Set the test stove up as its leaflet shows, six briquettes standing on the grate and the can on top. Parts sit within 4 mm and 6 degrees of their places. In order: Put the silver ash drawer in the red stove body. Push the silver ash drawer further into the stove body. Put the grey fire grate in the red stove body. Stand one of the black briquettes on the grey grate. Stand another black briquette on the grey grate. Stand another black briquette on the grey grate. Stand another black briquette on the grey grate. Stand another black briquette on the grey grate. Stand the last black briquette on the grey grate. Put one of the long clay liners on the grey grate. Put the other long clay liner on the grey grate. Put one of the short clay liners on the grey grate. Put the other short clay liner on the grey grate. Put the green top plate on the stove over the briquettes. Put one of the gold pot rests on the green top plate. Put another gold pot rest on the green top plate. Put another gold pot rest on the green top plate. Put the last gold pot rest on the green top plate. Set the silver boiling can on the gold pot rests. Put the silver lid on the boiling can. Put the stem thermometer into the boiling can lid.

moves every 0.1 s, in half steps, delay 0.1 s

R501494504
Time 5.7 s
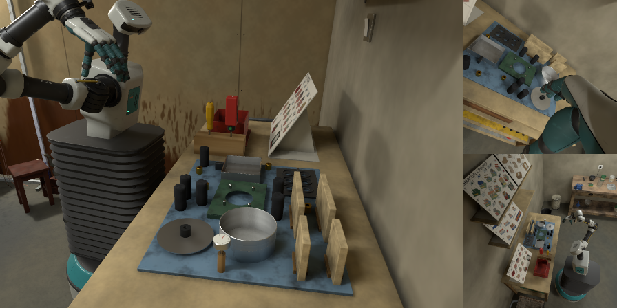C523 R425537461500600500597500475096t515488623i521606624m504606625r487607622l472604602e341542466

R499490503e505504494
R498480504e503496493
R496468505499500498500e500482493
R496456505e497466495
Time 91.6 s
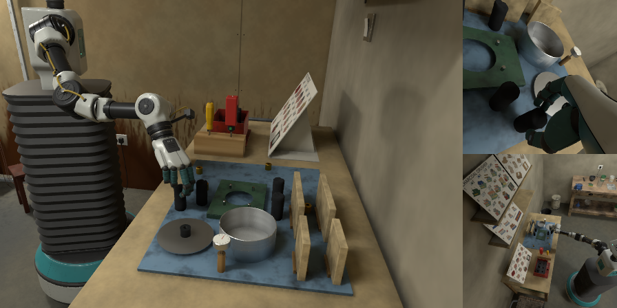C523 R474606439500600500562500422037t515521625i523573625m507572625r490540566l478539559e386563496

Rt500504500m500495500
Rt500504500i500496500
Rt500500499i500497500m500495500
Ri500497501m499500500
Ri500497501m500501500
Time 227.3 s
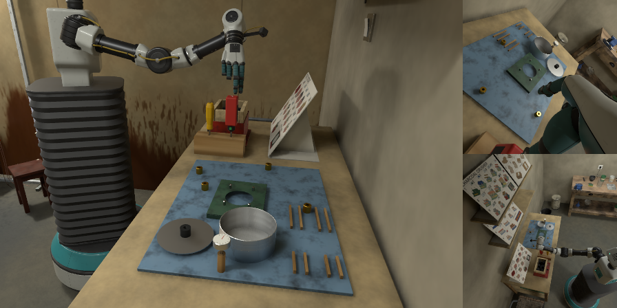C523 R511555525500600501503501400096t515488623i523602626m506606625r490540566l479539560e439541564

B489451509
B489451510
B490452510
B490452509
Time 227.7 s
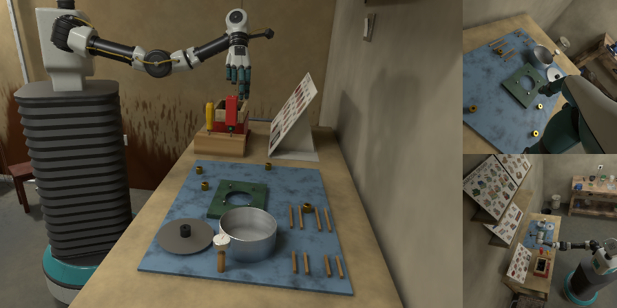C523 R515555507500600502506502400096t515488623i523602626m506606625r490540566l479539560e442541544

B490454508
B490456508
B491459508
B491460508
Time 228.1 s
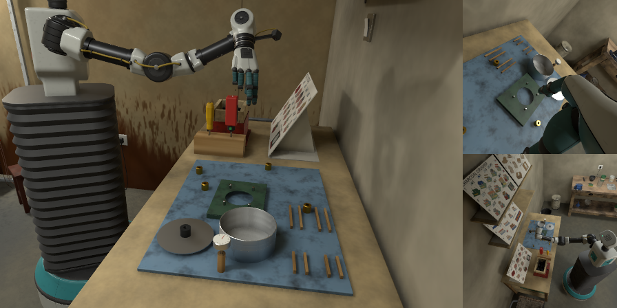C523 R520555491500600502509502400096t515488623i523602626m506606625r490540566l479539560e445541526

B492463507
B492466507
B493469506
B494473505
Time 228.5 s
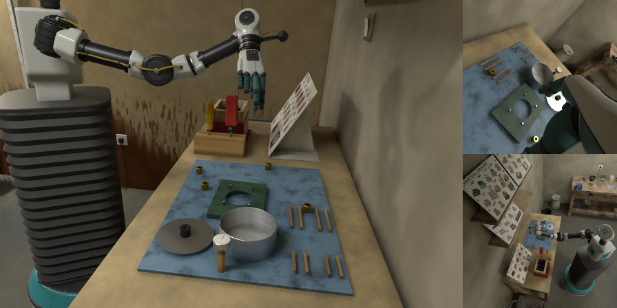C523 R523555480500600502511502401096t515488623i523602626m506606625r490540566l479539560e448541512

B495477504
B496481504
B497485503
B498489502
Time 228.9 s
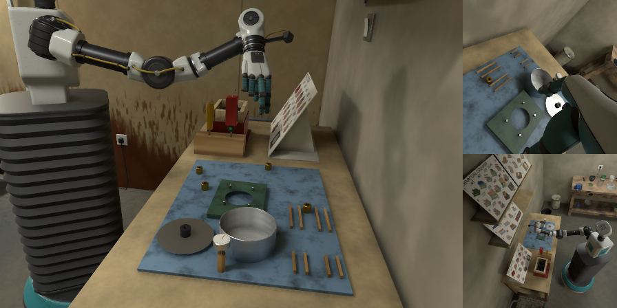C523 R526555471499600502513502401096t515488623i523602626m506606625r490540566l479539560e451541503

B498493501
hold
hold
hold
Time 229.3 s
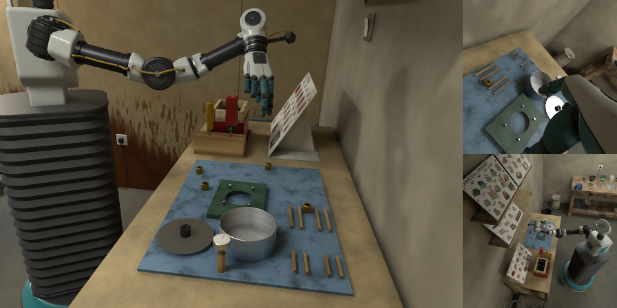C523 R527555468499600502513502401096t515488623i523602626m506606625r490540566l479539560e451541500

hold
hold
hold
hold
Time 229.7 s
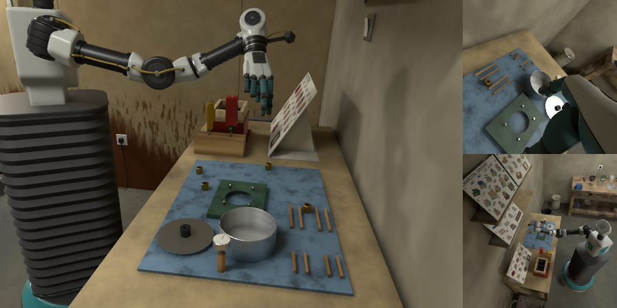C523 R527555469499600501513501401096t515488623i523602626m506606625r490540566l479539560e451541500

hold
hold
hold
R484516499500506500500t500516502i500491500m500489500
R472540498500510500500i500490500m500488500
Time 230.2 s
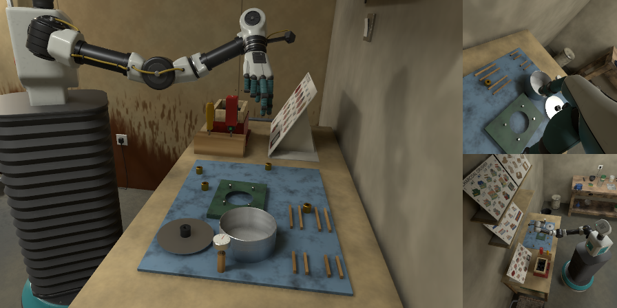C523 R527555468500600501513502401096t515488623i523602626m506606625r490540566l479539560e451541500

R466566497499514498500m500488500
R467582498497514499500t500504500i500498499m500495500
R467598498498514501500t500502500i500497500m500495500
R470602499500512500500t500502500i500499500m500499500
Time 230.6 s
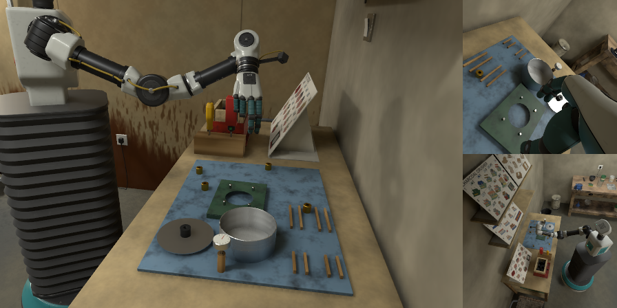C523 R520571467500600500503500400074t515503625i523592625m506593625r490540566l479539560e447554497

R474604498500510500500t500508500i500496500m500497500r500500498l500500498
R480604499500508500500t500502500i500499500r500500499l500500499
R484600501500506500500t500508500i500495500m500495500r500500498l500500499
R486590500499504498500t499496500i501500500m500499500r500500501l500500501
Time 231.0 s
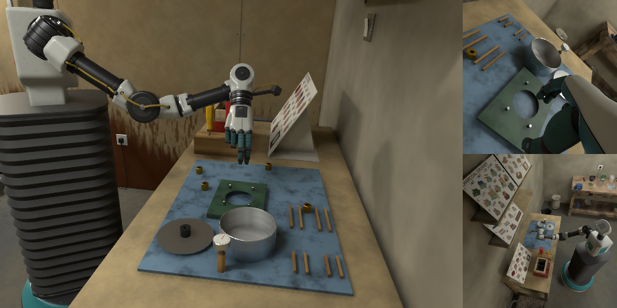C523 R516594467500600500496500400066t516508625i523589625m506590625r490540565l479539559e440566495

R490572500i500501500
R494550499500502500500i500502500
R496526501
hold
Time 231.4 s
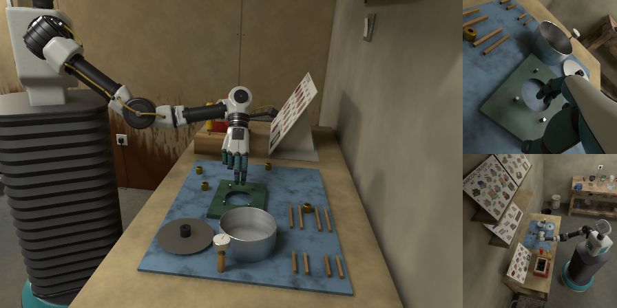C523 R515609467500600500494500400069t515505625i524589626m506589625r490540566l479539559e436572495

hold
hold
R498516501
R498538501
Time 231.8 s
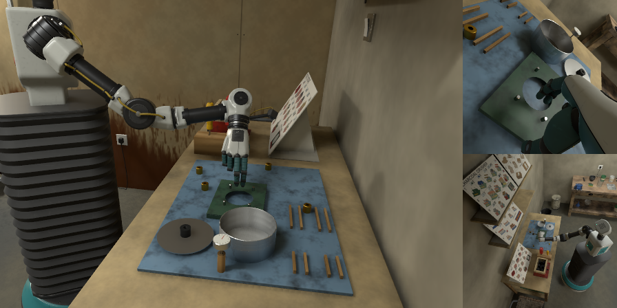C523 R515610467500600500494500400069t515505625i524589626m506589625r490540566l479539559e435572495

R498542501
R498530501
R497514502
hold
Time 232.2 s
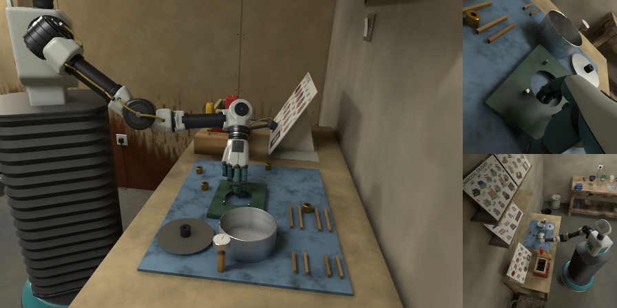C523 R515618467500600500494500400069t515505625i524589626m506589625r490540566l479539559e435572496

hold
Rt500503500i500496500m500495500
hold
Ri500496500
Rt500503500i500495500m500495500
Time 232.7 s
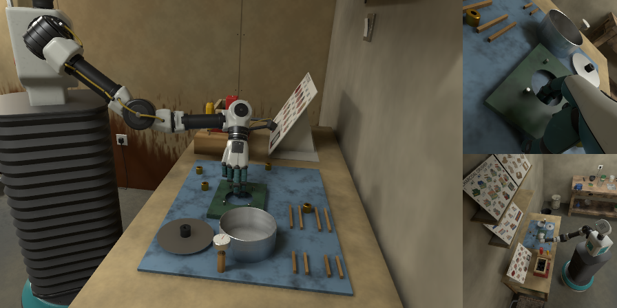C523 R515619467500600500494500400065t515506625i523586625m506587625r490540566l479539559e435573496

Rt500503500m500495500
Rt500503500i500495500m500495500
Rt500503500i500495500m500495500
Rt500503500i500495500m500495500
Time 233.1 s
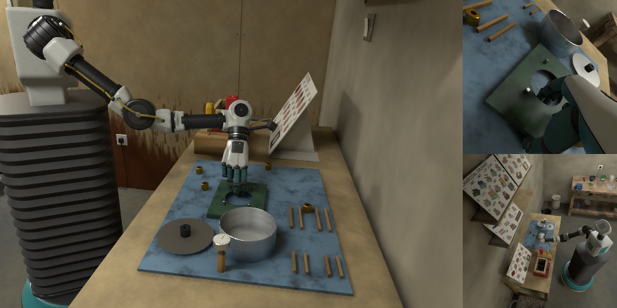C523 R515619467500600500494500400058t515509625i523582626m506582625r490540566l479539559e435573496

Rt500503500i500501500m500495500
Rt500504500i500498500m500498500
Rt501518498i499491499m500492498r500500498l500500498
R498496501t502530494i499484497m500486496r500500497l501500497
Rt503534492i499482497m500484495
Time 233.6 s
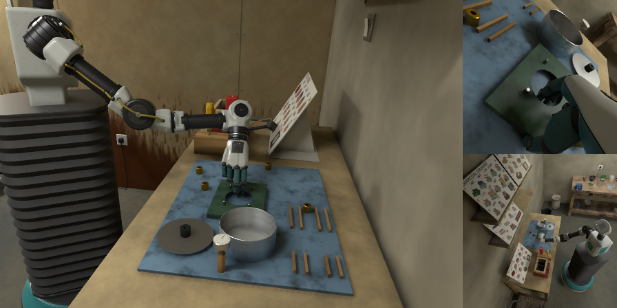C523 R515619467500600500494500400051t515513625i523580626m506578625r490540565l478539559e435573496

Rt503535491i499479496m500482495r500500497l501501497
Rr500500497
Rm499482495l500500498
R498490501r500500497l500500498
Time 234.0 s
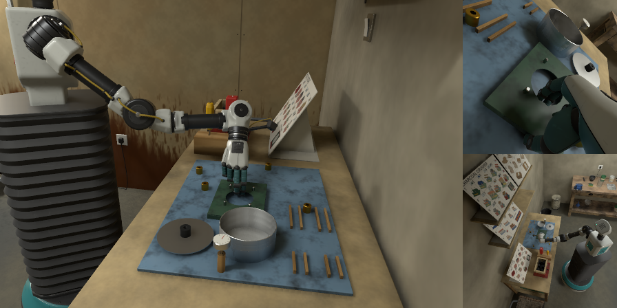C523 R515619467500600501493501400048t515514624i524579625m507576625r490540561l479540555e435572496

R498484501
R498470501r500500497l500501498
R496456501
R496458501
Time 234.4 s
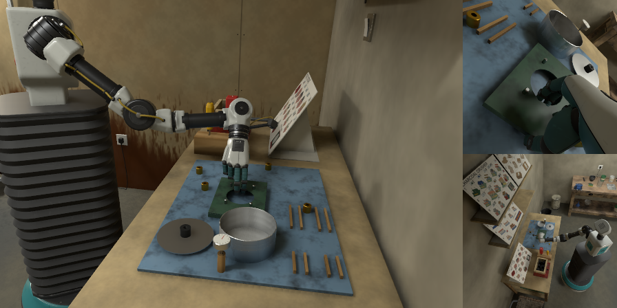C523 R515616467500600502494502400048t515514624i524579625m506575625r491540558l479540553e435573496

R496470501m500484495r499501499l500501498
hold
hold
R497492499494500499500r500501499
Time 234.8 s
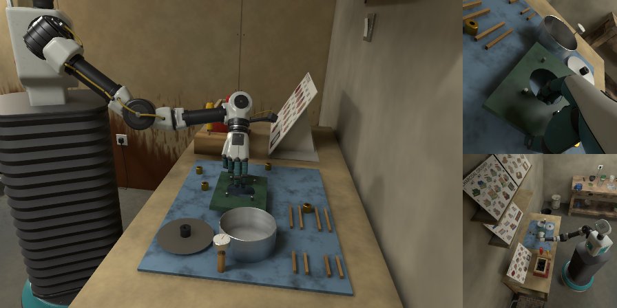C523 R515612467500600502494502400047t514514624i525578625m507575625r490541557l478541551e435572495

hold
R497490502
R497490502496500501500t505535491i497480496r500502499
hold
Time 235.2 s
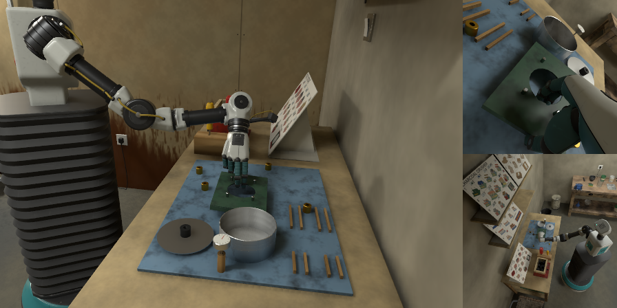C523 R515612467500600501494501400047t514514624i525578625m507575625r490541556l478542551e435572495

R496492501494500499500
hold
hold
R498466504496498501500
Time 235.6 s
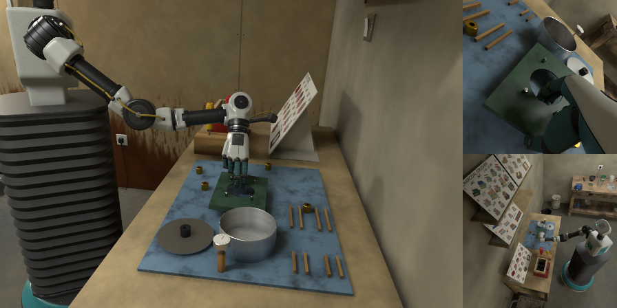C523 R515612467500600500494500400047t515514624i524579625m507575625r490543556l478542551e435572495

R497442507496496501500
R499414513497490499500
R499402520497484499500
R503390529497476499500
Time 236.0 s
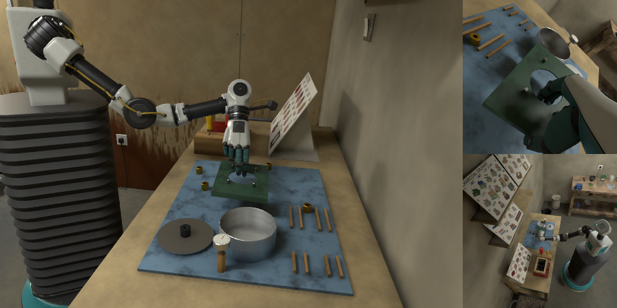C523 R515601469500600500499500400047t515514624i523579625m507574625r490543556l478542551e436571495

R504388538497470499500
R505394543497466499500
R504402545498462501500
R504412545498462501500
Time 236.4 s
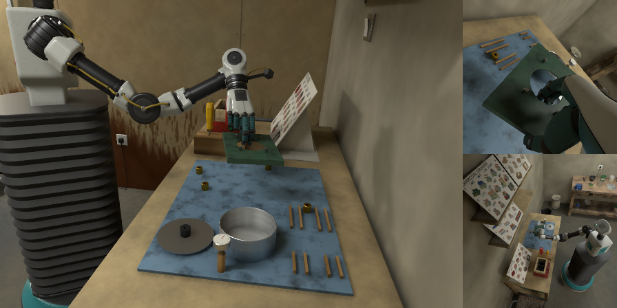C523 R517580477500600501522501402047t515514624i523579625m507574625r490543556l478542551e439568498

R504420545497462499500
R504428545499460498500
R504432545499460498500
R503438547499462498500
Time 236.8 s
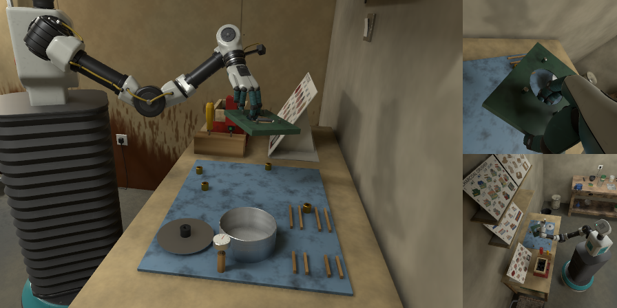C523 R518565486499600502549502413047t515514624i523579625m507574625r490543556l478542551e441563503

R504442548499462498500
R503448547499462498500
R500452546499462498500
R500456546501462497500
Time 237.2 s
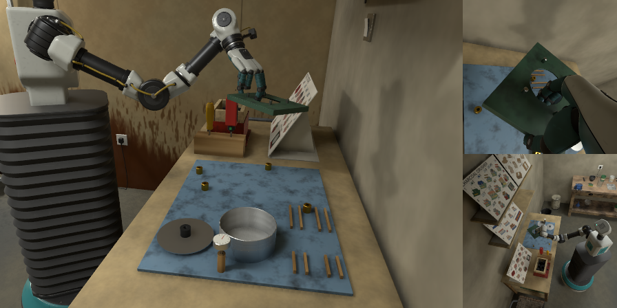C523 R519556495498600502569503427047t515514624i523579625m507574625r490543556l478542551e444559508

R500458546501462497500
R500460546501460497500
R497464546499460496500
R496466544499462496500
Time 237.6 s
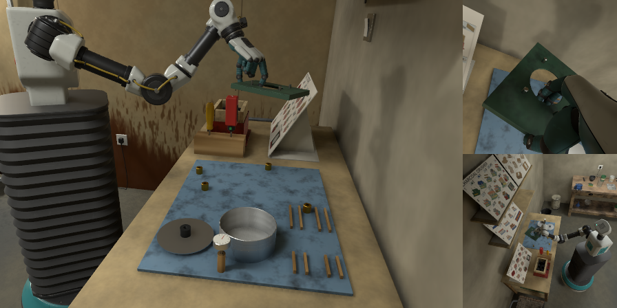C523 R520548505496600503588504453047t515514624i524579625m507574625r490543556l478542551e445556512

R497468546501462497500
R496472547501462497500
R495476545501462497500
R492478544501462497500
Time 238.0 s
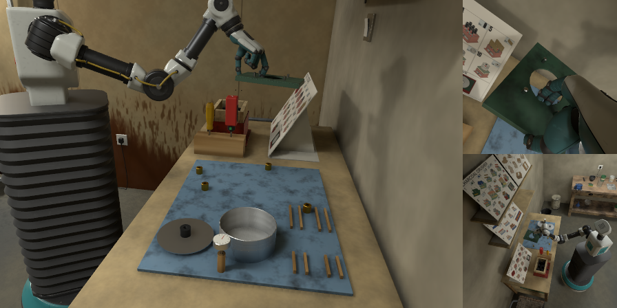C523 R520543515496600502598505480047t515514624i523579625m507574625r490543556l478542551e446553515

R492480544502462496500
R492482544502462496500
R492482544502462496500
R490486546502462496500
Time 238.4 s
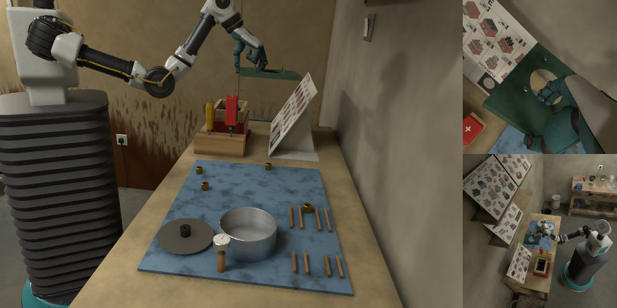C523 R519541524495600502600505508047t515514624i523579625m507574625r490543556l478542551e446551517

R488490547502462496500
R487494545503462498500
R486496543503462498500
R486500543503462498500
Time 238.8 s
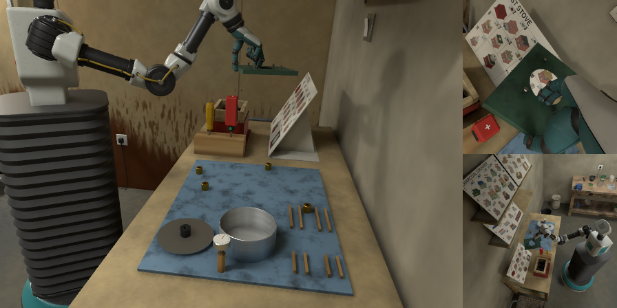C523 R517541534493600501593506536047t515514624i523579625m507574625r490543556l478542551e446550519

R486500543502462496500
R485502545503462498500
R485506545503462498500
R483512546505462497500
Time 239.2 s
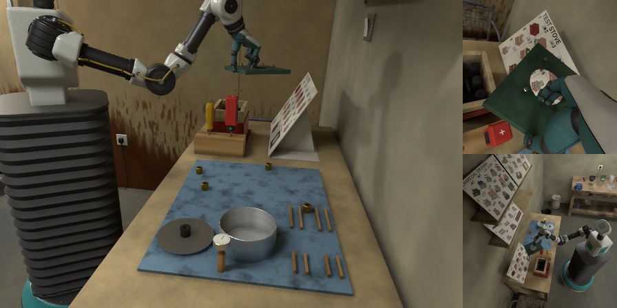C523 R515543543493600500579506561047t515514624i523579625m507574625r490543556l478542551e446550521

R483514546505462497500
R482518544503462498500
R482522544504462499500
R481528542504462499500
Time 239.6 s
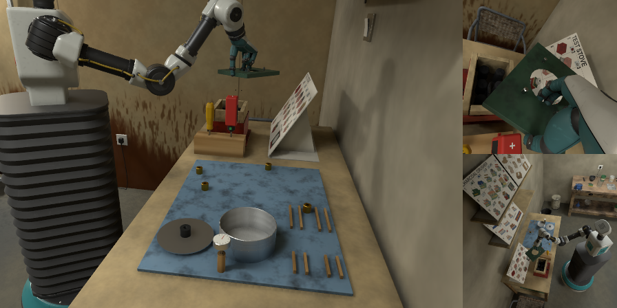C523 R512548552493600499559505580047t515514624i523579625m507574625r490543556l478542551e444551523

R479534544506462498500
R479542544506460498500t503534491i499480496m499485494
R481548542504462499500
R481560542504462499500
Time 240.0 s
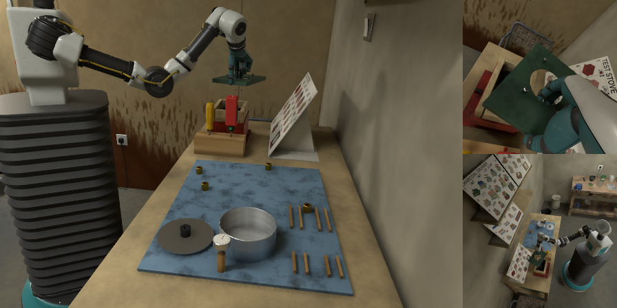C523 R508558561492600498534504594047t515514624i524579625m506574625r490543556l478542551e443553526

R481574542504464499500
R484576533504472499500
R487568523506482498500
R492550510503490498500
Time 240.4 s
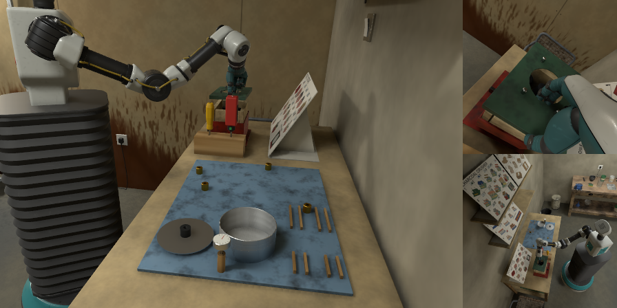C523 R505573568492600497512504599046t515514624i524579625m506573625r490543556l478542551e439557529

R495534503503496498500
R497512502
hold
hold
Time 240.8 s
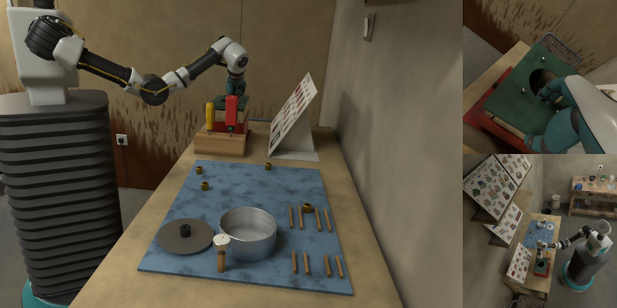C523 R505583569493600497508504600046t515514624i524579625m506573625r490543556l478542551e437560529

R497492502506500501500
R497492502507500500500
hold
R497492499506500498500
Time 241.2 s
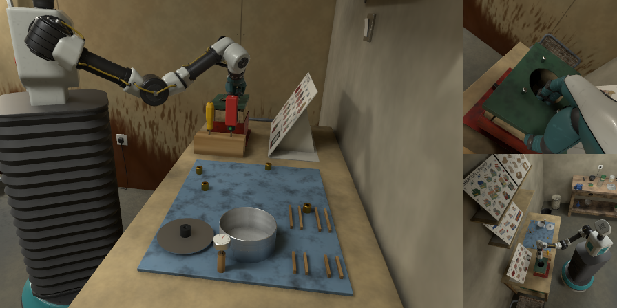C523 R505583570493600499508502600046t515514624i524579625m506573625r490543556l478542551e437561528

hold
hold
R498492501505500504500
R500494500504502509500
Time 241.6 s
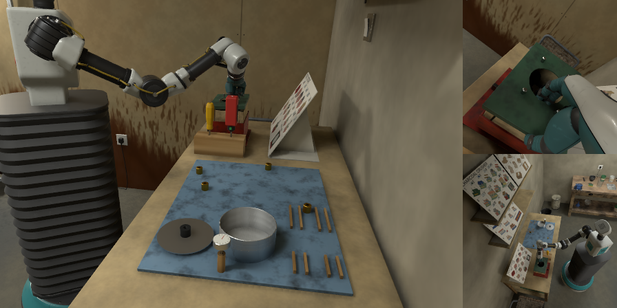C523 R505583570493600500508501600046t515514624i524579625m506573625r490543556l478542551e437561528

R500498500503502508500t505534491
R500500500502500506500
R498504501
R498504501
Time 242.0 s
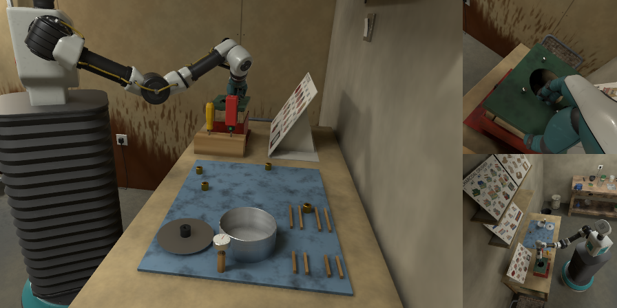C523 R505584569487599499508502600046t516514624i524579625m506573625r490543556l478542551e439559528

R496508501504500499500
R496506501
R496504501
R497502502
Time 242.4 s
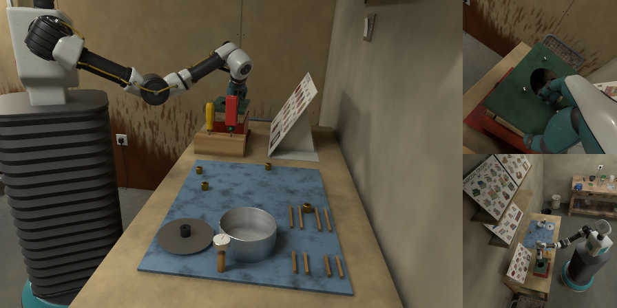C523 R505587569487599500508501600046t516515624i524579625m506573625r490543556l478542551e438560527

hold
hold
R497490502
R498486501
R498486501502498499500
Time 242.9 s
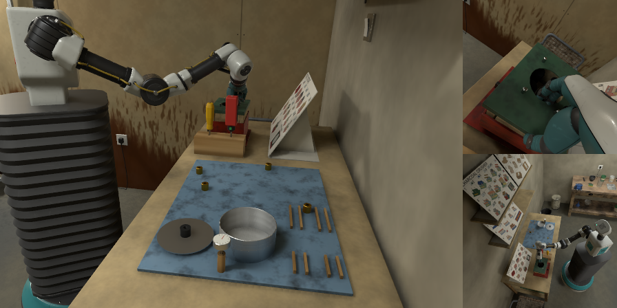C523 R505588569487599499508502600046t516515624i524579625m506573624r490543556l478542551e438560527

R498488501502496499500
R497496502
R498500501
hold
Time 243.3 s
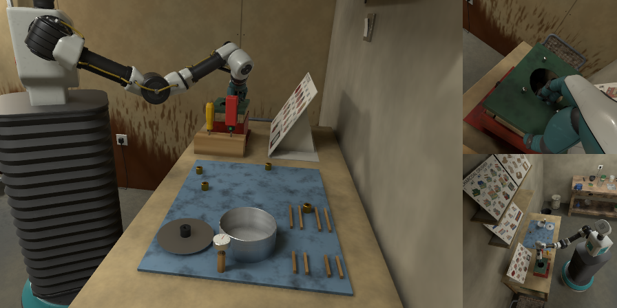C523 R505587570487599498506502600046t516515624i524579625m506573624r490543556l478542551e439559528

hold
R496500501499500498500t501526495i498484498m500491497
Rt500509499i499495499m500497499
Rt500498500i500501500m500501500
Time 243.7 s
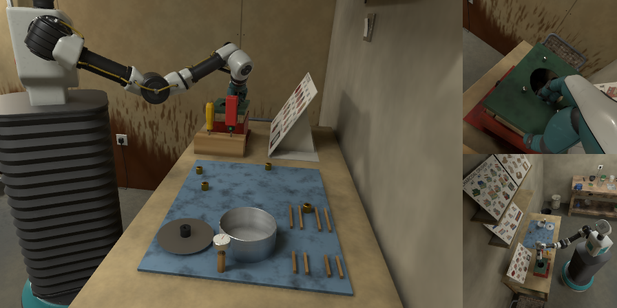C523 R505588569488599497506503600045t516515624i524579625m506572624r490543556l478542551e439559528

Rt500496500i501503500m500504500
R497498499503500501500t500495500i501505500m500506500
Rt500488500i500514500m500517501r500498504l500499504
Rt499491500i499511500r500499504l500499503
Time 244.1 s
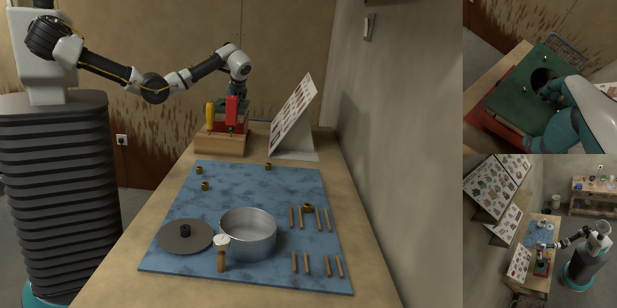C523 R505588570488599498506503600052t516511624i525582625m506576624r490543556l478542551e438559528

Rt499495500i499504500m500510501r500498507l501498506
Rt499500500m500502500r500500504l500499503
Rr500500504
R497494502t500501500r500500502l500500502
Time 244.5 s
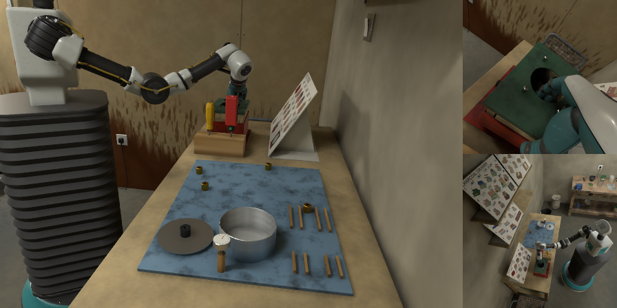C523 R505588569487599498506503600072t515503624i524590625m506590625r490541562l479539556e439559528

R497482502r500500502
R497468502
R497460502r500499501l500500502
R497458502r500499501
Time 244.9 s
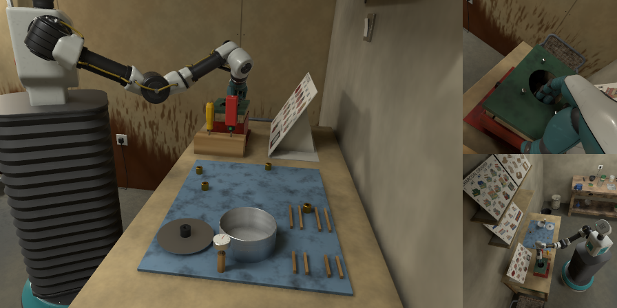C523 R505586570487599498506503600070t515504624i524589625m506589625r490541564l478539558e439558528

R497464502
R497472502r500500501
R497484502l501500500
hold
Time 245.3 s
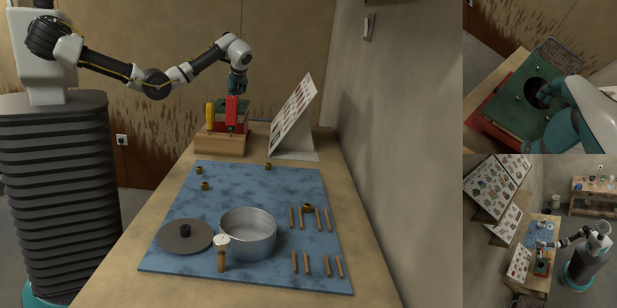C523 R505579570488599498506503600070t515504624i524589625m506589625r490540566l478539559e440555529

hold
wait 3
R498498501
hold
hold
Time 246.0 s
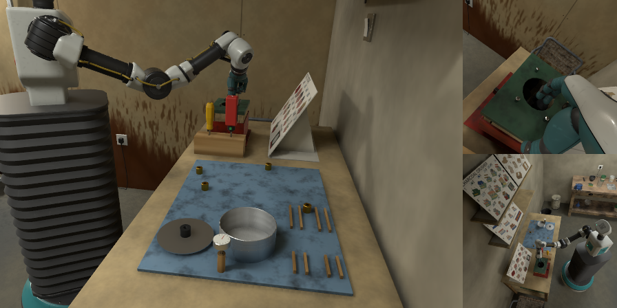C523 R505578570487599498506503600070t515504624i524589625m506589625r490540566l479539559e440555529

hold
R499476496500502500500t500512500i500488500m500488500
R505452489500504500500
R515428475499508498500t500512500i500489500m500488500
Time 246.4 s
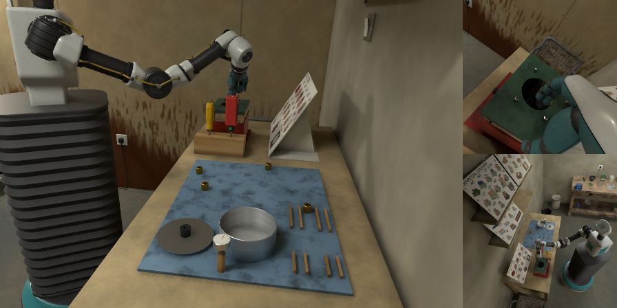C523 R506576569487599498507503600059t515509625i524584626m506584626r490540566l479539559e441555529

R524420464499514498500t500510500i500495500
R534418447499520498500t500503500i500495500m500495500
R542424435499524498500t500502500i500495500m500495500
R548432426499528498500t500499500i500499500m500499500
